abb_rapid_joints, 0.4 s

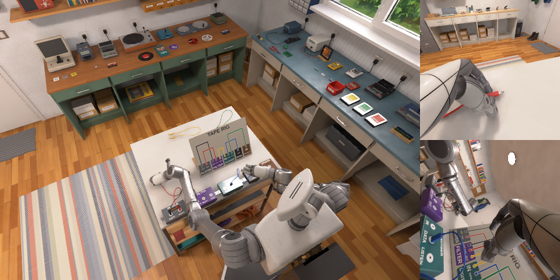R joints 5 47 -47 136 -15 -23 19, 482 -83 183, 73 33 -60, 18 76 63, 15, tips 16 29 123, 18 72 123, 7 47 80, -11 44 71. L joints 38 13 -7 52 -27 -72 120, 791 412 4, 50 3 -86, 5 -100 0, 0, tips 18 -38 122, 19 -62 124, 7 -47 80, -11 -43 71. Torso joints 797. Base. Camera -57 403 1408, 55 -26 -79, -45 -89 -2
T_ROB_R: MoveAbsJ [5.0,46.6,-46.7,135.9,-15.0,-22.9,18.9], vmax, fine, tool0;
T_ROB_R: g_MoveTo 14.7;
T_ROB_R: Set_thumb [16.1,28.9,122.6];
T_ROB_R: Set_index [17.6,72.4,123.4];
T_ROB_R: Set_middle [6.5,47.2,79.7];
T_ROB_R: Set_ring [-10.6,43.6,70.8];
T_ROB_L: MoveAbsJ [37.9,12.8,-7.4,52.1,-26.6,-72.2,119.9], vmax, fine, tool0;
T_ROB_L: g_MoveTo 0.4;
T_ROB_L: Set_thumb [17.6,-37.9,122.2];
T_ROB_L: Set_index [19.3,-62.0,124.0];
T_ROB_L: Set_middle [7.1,-47.1,79.6];
T_ROB_L: Set_ring [-10.6,-43.4,71.1];
Set_torso [797.3];
Set_base [0.0,0.0,0.0];

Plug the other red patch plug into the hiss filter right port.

T_ROB_R: MoveAbsJ [5.1,46.6,-46.7,135.9,-15.0,-22.9,18.9], vmax, fine, tool0;
T_ROB_R: Set_thumb [15.9,28.1,121.8];
T_ROB_R: Set_index [17.3,72.3,123.5];
T_ROB_R: Set_middle [6.2,47.5,79.1];
T_ROB_R: Set_ring [-10.6,44.0,70.3];
T_ROB_L: MoveAbsJ [38.0,12.9,-7.4,52.0,-26.5,-72.2,119.8], vmax, fine, tool0;
T_ROB_L: g_MoveTo 0.0;
T_ROB_L: Set_thumb [18.7,-51.7,117.2];
T_ROB_L: Set_index [21.1,-48.0,116.8];
T_ROB_L: Set_middle [7.1,-47.1,74.9];
T_ROB_L: Set_ring [-10.6,-43.5,66.4];
Set_base [0.0,-0.2,0.0];
